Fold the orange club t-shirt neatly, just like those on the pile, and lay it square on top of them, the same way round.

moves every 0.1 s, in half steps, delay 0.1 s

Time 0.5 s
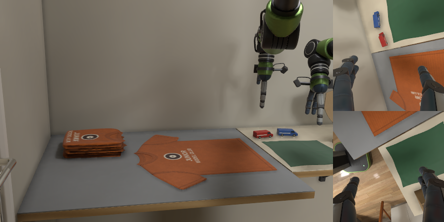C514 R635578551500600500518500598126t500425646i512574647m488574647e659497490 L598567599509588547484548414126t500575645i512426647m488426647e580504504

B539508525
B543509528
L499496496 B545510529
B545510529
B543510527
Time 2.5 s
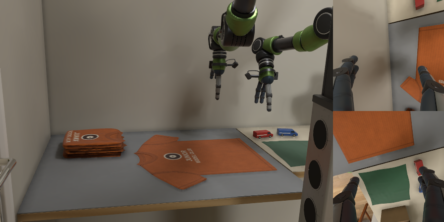C514 R604579596500600500500500600126t500425646i512574647m488574647e640497538 L559568636500588548500548412126t500575645i512426647m488426647e560505537

R500496500504490501500t500501500 L476498485500496500500t500499500i500501500m500501500
R497496505508482500500t500504501i500497501m500497501 L456500479500494498500t500495501i500504501m500504501
R495498507511476502500t500502500i500498500m500498500 L442500472502492498500t500497500i500503500m500503500
R494496508515468501500t500504501i500497501m500497501 L426498465502490498500t500496501i500503501m500503501
R492494510516464500500t500501499i500498499m500498499 L417498459502488498500t500499499i500501499m500501499
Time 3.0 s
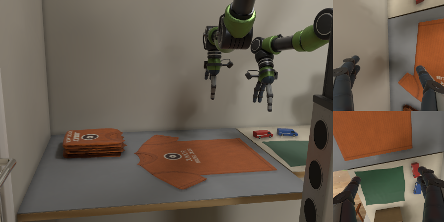C514 R603578597499600504489496599126t500428646i512571647m488571647e639498537 L551568632499588548504548412125t500571646i512429647m488429647e557507535

R492494508518462500500t500502501i500498501m500498501 L410498455502486498500t500497501i500502501m500502501
R492494508518462498500t500507502i500495501m500495501 L410498455502486498500t500499499i500501499m500501499
R494496510518462498500t500501500i500499500m500499500 L408498457502486498500t500497501i500502501m500502501
R492494512518462496500t500505501i500496501m500496501 L410498457502486498500t500499499i500501499m500501499
R492496512518462496500t500497499i500502499m500502499 L408498457502486498500t500498500i500502500m500502500
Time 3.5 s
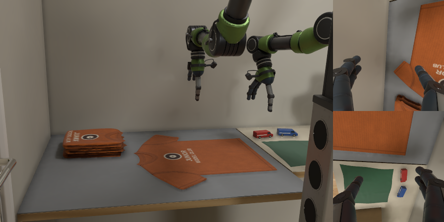C514 R601577600497599517462484591117t500433647i512567648m488567648e638501532 L532567624496587549514549414119t500568646i512432647m488432647e550512527

R492496512519462496500t500505501i500496501m500496501 L410498457502486498500t500493501i500505501m500505501
R492496512519462494500t500499498i500500498m500500498 L410498457502488498500t500499500i500501500m500501500
R492496510519462494500t500501500i500499500m500499500 L410498457502488498500t500495501i500504501m500504501
R492496512519464492500t500510501i500492501m500492501 L410498455502486498500t500501499i500499499m500499499
R492496512521464491500t500500499i500501500m500501500 L410498457502486498500t500496500i500503500m500503500
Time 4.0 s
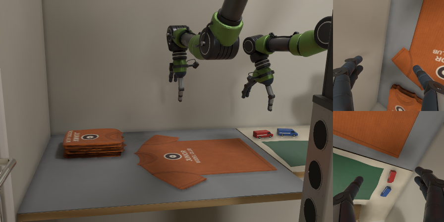C514 R599577603494595530435474572110t500437647i512564648m488564648e636505527 L510568614494587549524549416110t500563647i512436648m488436648e541515521

R494496510519466492500t500504500i500496500m500496500 L417498459502488498500t500501499i500498499m500498499
R495496507517470492500t500496498i500501498m500501498 L426498464502490498500t500496501i500503501m500503501
R495496507513476493500t500500499i500501500m500501500 L440498471502492498500t500502499i500501499m500501499
R497498505511482493500t500507501i500496501m500496501 L456496477500492500500t500498500i500501500m500501500
Rt500498499i500500499m500500499 L474496485t500495500i500503500m500503500
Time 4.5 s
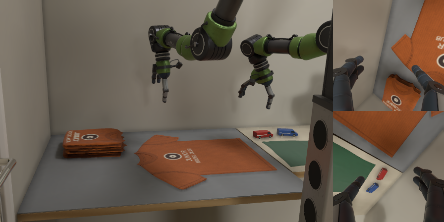C514 R597576606493592539420471553106t500439646i512562648m488562648e636508523 L494568607492587549531549419107t500562646i512438647m488438647e535515518

L488498492500498500500t500502500i500499500m500499500
Rt500495499i500503499m500503499
Lt500505499
Ri500501500m500501500
hold
hold
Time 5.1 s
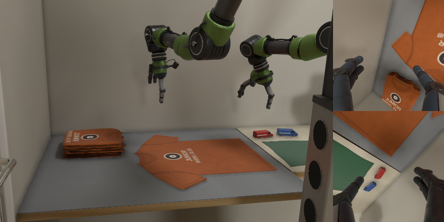C514 R597576606493591540419471551110t500436646i512563647m488563647e636508522 L492568607491587549532549419110t500564645i512437647m488437647e535514518

L503496497
R505496495 L505494495
hold
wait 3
R502496498500496498500t500501500i500499500m500499500 L501498496500494498500t500499500i500499499m500499499
R500496498499490496500i500499500m500499500 L501498494499488494500t500495501i500502500m500502500
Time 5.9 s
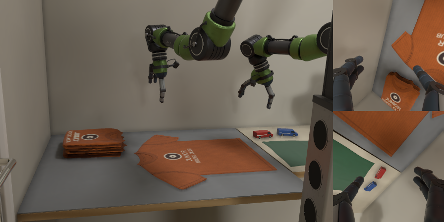C514 R597576606493591540419471551110t500436646i512563647m488563647e636509522 L493567606491587549532549419110t500564645i512437647m488437647e535515518

R500494498499484494500t500504501i500497501m500497501 L498496492500482490500t500498500i500502500m500502500
R498494498498480492500t500503500i500497500m500497500 L498496490499476486500t500496501i500503501m500503501
R498492498497476488500t500505501i500497501m500497501 L495494487498470484500t500499500i500502500m500502500
R498490498495472487500t500501500i500498500m500498500 L494494485497466480500t500496500i500503500m500503500
R498490498495468487500t500503500i500498500m500498500 L494494485497462480500t500499499i500501499m500501499
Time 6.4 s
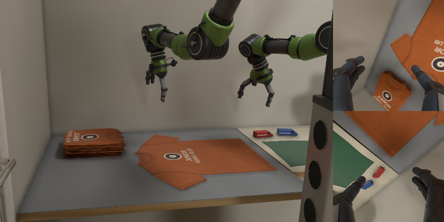C514 R596575606493593537410478539102t500441646i512559647m488559647e635508522 L492567605491588546552544426102t500559646i512441647m488441647e533514517

R498492498495468487500t500508501i500494501m500494501 L494496485497462480500t500496500i500502500m500502500
R498492498495468489500t500499500i500501500m500501500 L493496487497460480500t500488501i500509501m500509501
R498490500497468488500t500506500i500495500m500495500 L495494487497462480500t500499500i500501500m500501500
R498490500497468488500t500499499i500500499m500500499 L495494487497462480500t500496500i500504500m500504500
R498490498495468489500t500501499i500498499m500498499 L494494485497460480500t500502499i500501499m500501499
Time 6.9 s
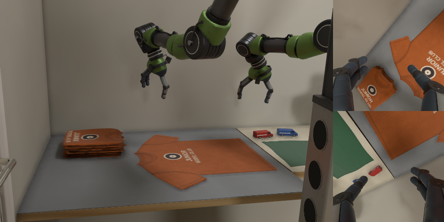C514 R595574606494594532403487519092t500446646i512555647m488555647e634507523 L490567602492590542574534442091t500553646i512445647m488445647e531514517

R498490498495468489500t500501500 L494494485496460481500t500498500i500501500m500501500
R498490498495468489500t500508500i500495500m500495500 L495494487496460481500t500493500i500504500m500504500
R496490499495468489500t500501500i500499500m500499500 L495494487496460482500t500499500i500501500m500501500
R496490499495466489500t500507499i500494500m500494500 L493496487496460482500t500496500i500504500m500504500
R498492498495466489500t500499500i500498500m500498500 L495496487496460482500t500501500i500500499m500500499
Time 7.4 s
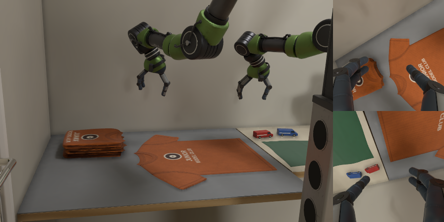C514 R594572607495596527400497493085t500450646i512552647m488552647e633507522 L488566599493593537593520469083t500549646i512449647m488449647e528514515

R498492498496466491500t500504500i500497500m500497500 L495496487496460482500i500503500m500503500
R498492498496468491500t500499500 L495494487496460484500t500498500
R498490500496468491500t500501500i500497500m500497500 L495494489496460484500t500499500i500503500m500503500
R498490500496468491500t500503500 L495494489496460484500t500497500
R498490500496466493500t500502500i500497500m500497500 L495496489496458484500t500492499i500507500m500507500
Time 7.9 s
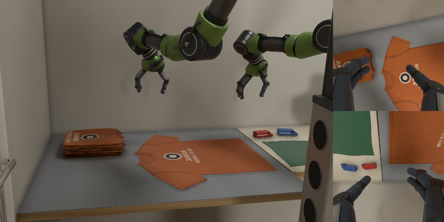C514 R593571607496597522404502471080t500452646i512548647m488548647e632507521 L487565597494594532600508495079t500548646i512452647m488452647e528514513

R498492498496466493500t500503500i500497500m500497500 L495496489497458486500t500499500i500501500m500501500
R498492498496466493500t500508499i500493500m500493500 L495494489495458487500t500494500i500506500m500506500
R498490498496466493500t500502500i500499500m500499500 L495494489495458487500t500501500i500501500m500501500
R498490500496468493500t500506500i500494500m500494500 L495494489495458487500t500499500i500503500m500503500
R498490500496468493500t500498500i500499500m500499500 L495494489495460487500t500501500
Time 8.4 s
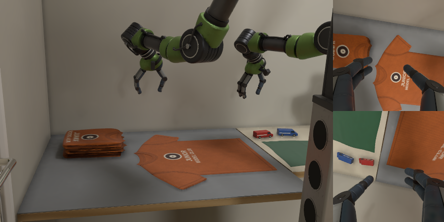C514 R592569607496598518415506448069t500458645i512543647m488543647e633509520 L485565595495596527597498526069t500543646i512457647m488457647e528516510

R498490500496466493500t500501500 L496494491495460487500t500499500i500503500m500503500
R498490498495466495500t500499500i500499500m500499500 L496494491495458489500t500496500
R498492498495466495500i500499500m500499500 L496496491493458489500t500497500i500503500m500503500
R498490498495466495500t500504500i500497500m500497500 L495496489494458491500t500495500i500504500m500504500
R498492500497466495500t500503500i500497500m500497500 L495496489494458491500t500498500
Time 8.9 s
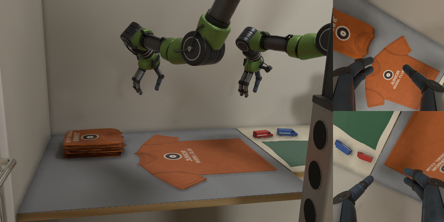C514 R591567607497599513433508427064t500459646i512540647m488540647e635510519 L484564593496598520582491557061t500539646i512461647m488461647e529518507

R498490500495466495500t500505500i500496500m500496500 L496494491494458491500t500496500i500503500m500503500
R498490500495466495500t500502500 L494494491494458491500t500499500i500502500m500502500
R498490498495466497500t500504499i500497499m500497499 L496494491494458491500t500496500i500503500m500503500
R498492498495466497500t500502500i500497500m500497500 L496494491494456491500t500499500
R498492498497466497500t500504500i500497500m500497500 L496496491492456494500t500496500i500503500m500503500
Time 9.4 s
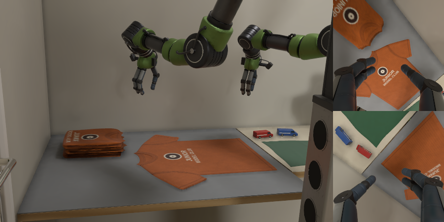C514 R590566608498600508453506412054t500464645i512536646m488536646e636511518 L482564592498599514560490580054t500535646i512465647m488465647e531519505

R498492498497466497500t500502500i500497500m500497500 L496494491492456494500t500498500i500503500m500503500
R498492498495466497500t500504500i500497500m500497500 L496494493492458494500t500496499
R498490500495466497500t500501500i500497500m500497500 L496494493492458494500t500499500i500503500m500503500
R498490500495466497500t500503500 L496494493493458495500t500496499
R498492500495466497500i500497500m500497500 L496496491493456495500t500499500i500503500m500503500
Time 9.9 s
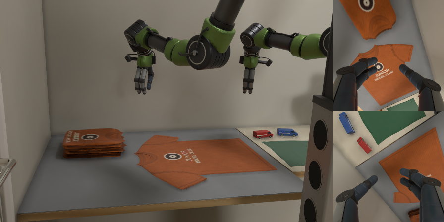C514 R589564608499600505477504403047t500468645i512532647m488532646e637512518 L481563590499600508531493595046t500532645i512468647m488468647e533520504

R498492500496466499500t500504500 L496496491493456495500t500497499i500503499m500503499
R498490500496466499500t500501500i500497500m500497500 L496496493491458498500t500499501i500502500m500502500
R498490500496468499500t500503500 L496494493491460498500t500497500i500502500m500502500
R498492498496472499500t500501500 L497494495494464499500t500499500
R500494498496478501500t500503500i500498500m500498500 L499496494494472499500t500497500i500503500m500503500
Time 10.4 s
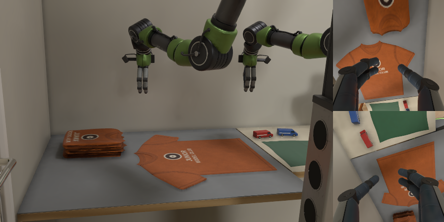C514 R588563608500600501501501400040t500472645i512529647m488529647e638511519 L480563589500600502501498600040t500528645i512471647m488471647e534521504

R502494498498482500500t500499500i500499500m500499500 L499496496496478499500t500501500i500501500m500501500
hold
Li500499500m500499500
R502498498
hold
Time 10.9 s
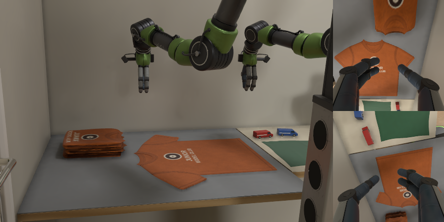C514 R588562608500600500509500400040t500471645i512528646m488528646e639512519 L479562589501600500491500600040t500529645i512472647m488472647e535521505

hold
R502500500 L502500498
R502508500e497506505 L502508498e498510502
R502522498e497520505 L502520498e498522502
R503536497e499536504 L502536498e498538502
R503548497e499544504 L502548498e498546502
R503560497e499548504 L502560498e500550502
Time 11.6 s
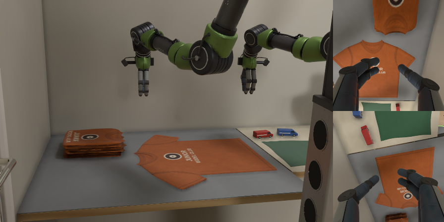C514 R588568608500600500509500400040t500471645i512528646m488528646e639517519 L479568589501600500491500600040t500529645i512472647m488472647e535526505

R502558498e499548504 L502556498e500550502
R502554498e499548504 L503552497e500550502
R502550498e497548505 L503548497e498550502
R502550498e499548504 L503550497e498550502
R503548497e499548504 L502548498e498550502
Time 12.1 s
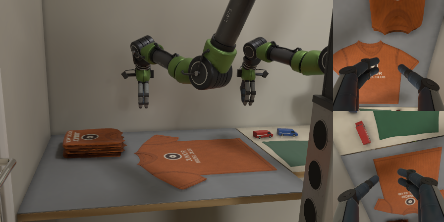C514 R588579608500600500509500400040t500471645i512528646m488528646e639525519 L479579588501600500491500600040t500529645i512472647m488472647e535535504

R503548497e499548504 L502548500e498550502
R503550497e499548504 L502550500e498550502
R502548498e497548505 L502548498e498550502
R502548498e497548505 L502548498e498550502
R502548498e497548505 L502546498e498550502
